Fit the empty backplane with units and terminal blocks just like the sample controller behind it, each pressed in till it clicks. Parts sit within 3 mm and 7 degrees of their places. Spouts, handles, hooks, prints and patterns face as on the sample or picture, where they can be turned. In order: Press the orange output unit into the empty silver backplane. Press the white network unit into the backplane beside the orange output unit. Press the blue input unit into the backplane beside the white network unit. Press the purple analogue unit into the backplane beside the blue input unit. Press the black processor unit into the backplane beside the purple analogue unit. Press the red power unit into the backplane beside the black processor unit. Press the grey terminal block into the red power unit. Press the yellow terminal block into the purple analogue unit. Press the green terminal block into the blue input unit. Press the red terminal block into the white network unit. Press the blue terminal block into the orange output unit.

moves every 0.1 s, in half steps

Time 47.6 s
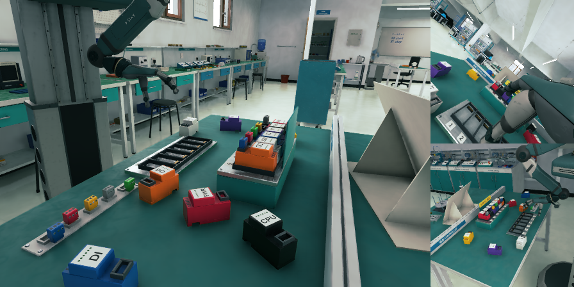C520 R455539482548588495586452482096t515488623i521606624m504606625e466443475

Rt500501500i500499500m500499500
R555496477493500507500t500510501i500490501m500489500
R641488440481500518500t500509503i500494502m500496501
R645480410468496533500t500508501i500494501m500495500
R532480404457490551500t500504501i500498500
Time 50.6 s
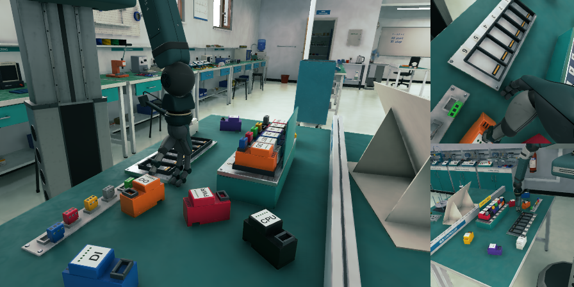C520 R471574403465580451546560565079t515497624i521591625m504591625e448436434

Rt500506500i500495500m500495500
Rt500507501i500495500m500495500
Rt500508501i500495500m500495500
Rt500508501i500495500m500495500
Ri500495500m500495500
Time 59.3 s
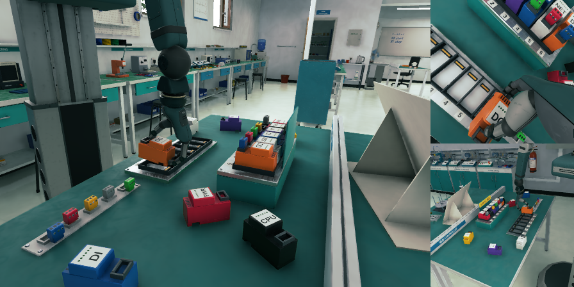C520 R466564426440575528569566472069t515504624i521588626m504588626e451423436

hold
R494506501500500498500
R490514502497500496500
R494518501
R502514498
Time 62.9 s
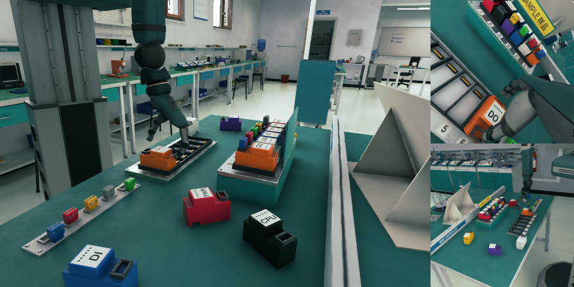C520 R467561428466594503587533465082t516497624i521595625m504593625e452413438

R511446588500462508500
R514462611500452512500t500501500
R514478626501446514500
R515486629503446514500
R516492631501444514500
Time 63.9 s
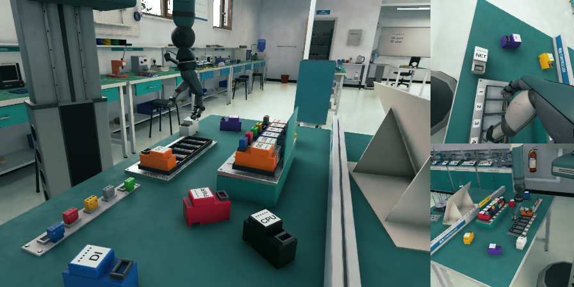C520 R473550486461586466574551544082t515499624i521595625m504595625e468402488

R512506632498444513500
R511510630496444511500
R509514629496446511500
R509518618496450511500
R506524591497462507500
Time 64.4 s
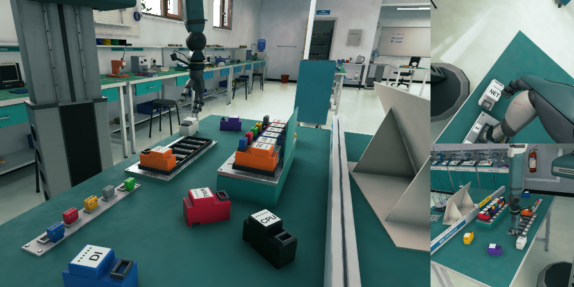C520 R477553518473581448539559571082t515499624i521595625m504595625e464407516

R505526558499474504500
R501518528
R502508508500496500500
hold
hold
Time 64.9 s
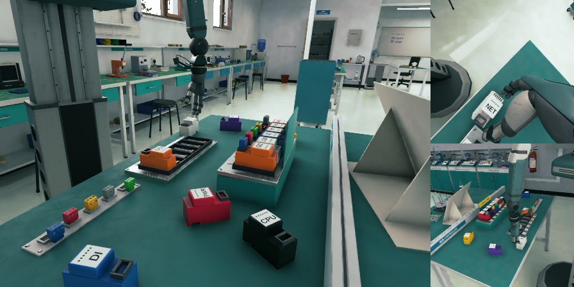C520 R478556525478580444529560574082t515499624i521595625m504595625e462412523

R500518500
R498540500
R498564498
R500574498
R500566498
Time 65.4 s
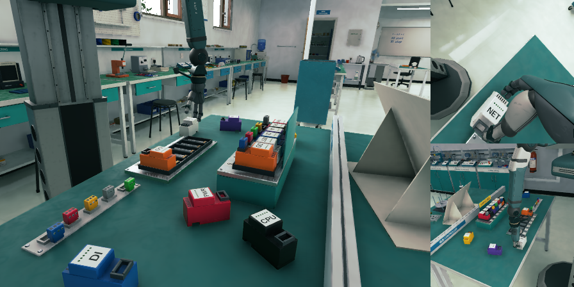C520 R477568525478580444529560574082t515499624i521595625m504595625e463423523

R500546500t500506500i500494500m500495500
R500524500
R498512500t500506500i500495500m500495500
Rt500501500i500499500m500495500
Rt500508501i500497500m500499500
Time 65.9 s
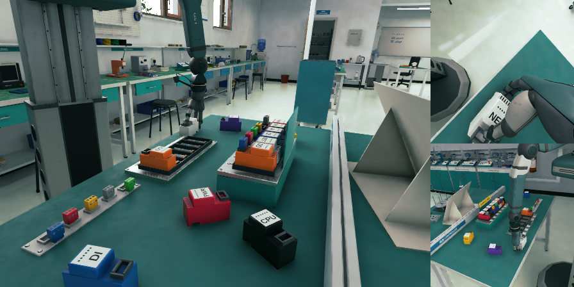C520 R478574526478580444530560574073t515501624i521589625m504589625e462430523

Rt501519500i500491500m500497500
Rt501530499i500485500m500494500
Rt502532498i500483500m500492500
Rt502532497i500482499m500490499
Rt502531497
hold
R500502498m500491499
R500484498
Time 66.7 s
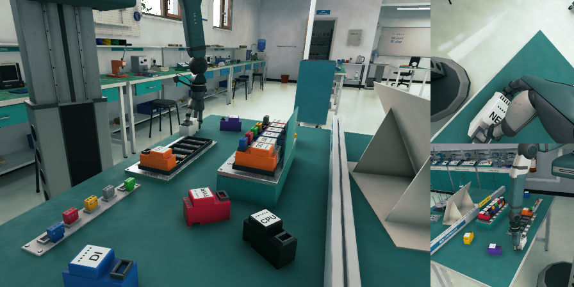C520 R478574526478580444530560574070t515503624i521588625m504589625e463430523

R499464494500502502500
R498444468500516502500
R497436435498534502500
R497448403498550502500
R496470387498558502500
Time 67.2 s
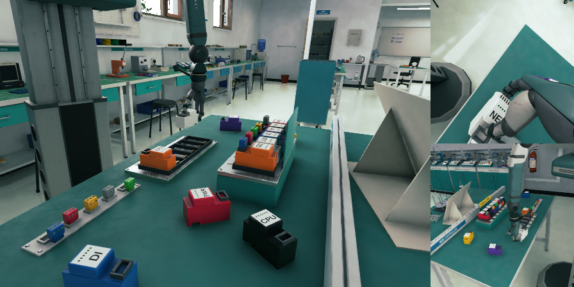C520 R477562514467580450544560567069t515505624i521589625m504590625e466417513

R495488379499562504500
R494496377498562502500
R492498375498562502500
R492500375500564502500
R492500375500564502500
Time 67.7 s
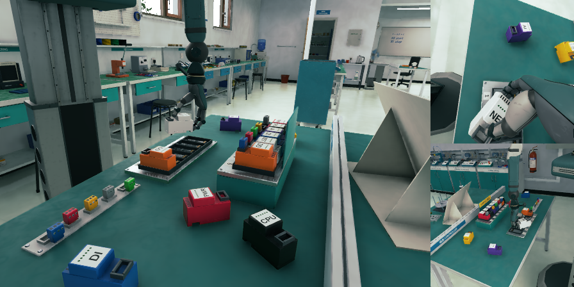C520 R474560483443578475571562533069t515505624i521589625m504590625e469414484

R492502375500562502500
R492502375500562502500
R491504373500562502500
R492506375500562502500
R491508382500560502500
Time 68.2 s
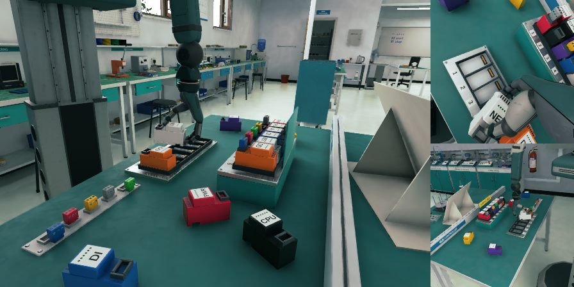C520 R471561455437577506577564494069t515505624i521589625m504590625e462417455

R492514406500548502500
R495516434500532502500
R498512470500516500500
R500504492
hold
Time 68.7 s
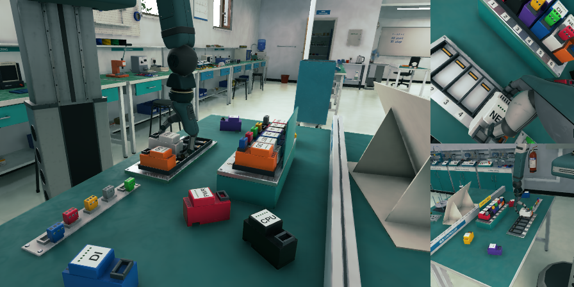C520 R470564438441576526570565471069t515505624i521589625m504590625e457421444

hold
R500510500503500504500
R500518498503500506500
R500520498503500506500
R504514497
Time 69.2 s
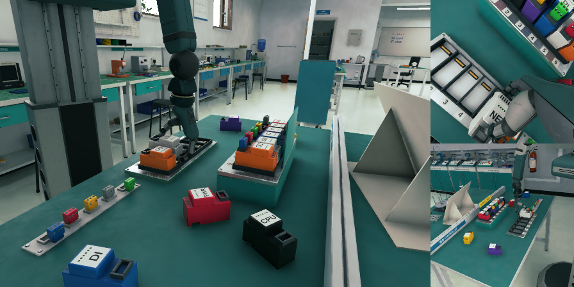C520 R470567438439574527569567472069t515505624i521589625m504590625e456425443

R506510499
R509506496
R509504496
R509504496
R509502496
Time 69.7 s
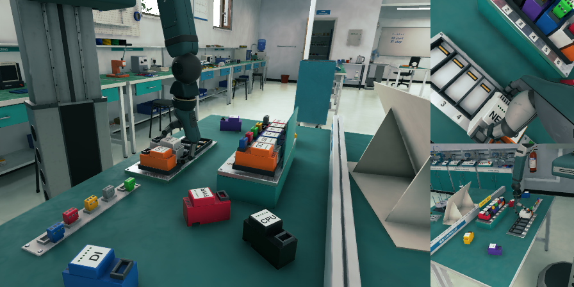C520 R471568438438574528568568472069t516503624i521587625m504587625e456427444

hold
hold
R507494496
R506486497
R498480498
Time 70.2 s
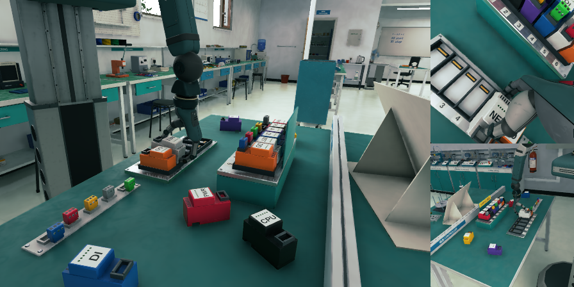C520 R472567437438574528568568472069t516505624i521588625m504589625e457426444

R490478502
hold
R496494501
hold
hold
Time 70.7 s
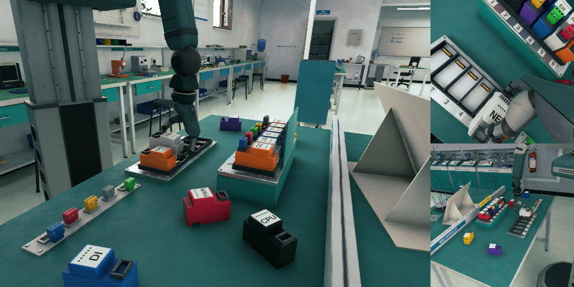C520 R471564437438574527568567472069t516505624i521588625m504589625e457422444

R496508501500498498500
R492516502497498496500
R496518501
R502514498
R506510497
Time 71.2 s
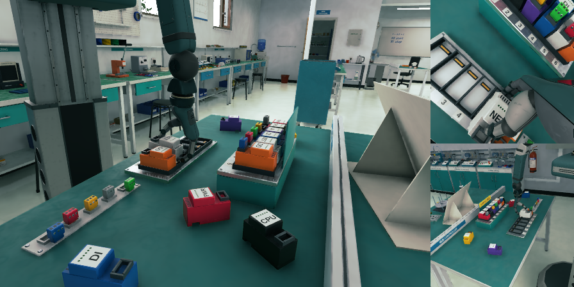C520 R470567437439575526570566472069t516505624i521588625m504589625e456425443

R507506496
R509506496
R507502496
R506500497
hold
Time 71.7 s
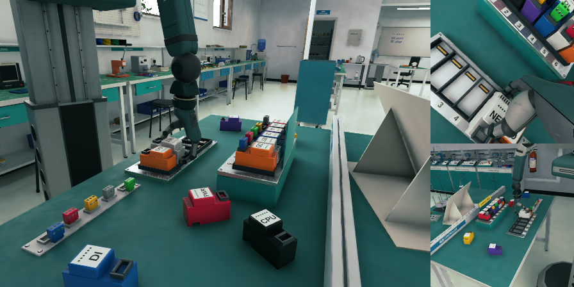C520 R472568437439575526570566472068t516505624i522588625m504588625e456426444

hold
hold
R496504503494500489500t500525498i499484499m500492499
R491504506488498480500t500523499i498486500m500493499
R487504509485498474500t500521499i499488500
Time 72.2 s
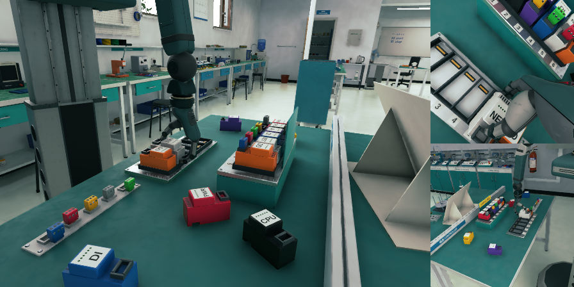C520 R471568437445580523574560470069t515505624i521588625m504588625e457424444

R489506506485498474500t501520499i499488500m500494499
R493506504482498473500t501519499i499489500
R498506500482498473500t501518500
R502508500486498478500t501517499i500488499m501494499
R500516500489498484500t501517499i500489499m500495500
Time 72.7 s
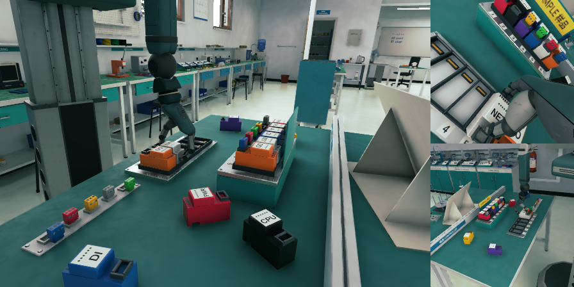C520 R471569437463593510585538464061t516506624i520582626m505583624e457422444

R498528500t500519499
R496536503497500494500t500521499i500493499m499497500
R495536505
hold
Ri500496500
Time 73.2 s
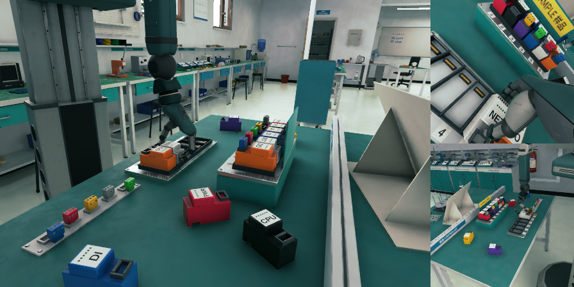C520 R472570437464593509586537464061t517502624i521577625m504579624e457423444

Rt499524499
Rt499518500i500497500
R492518510t500506500i500499500
R490504512t500499500i500501500m500501500
R494500511t500496500i500503500m500503500
R498498509t500493500i500504500m500505500
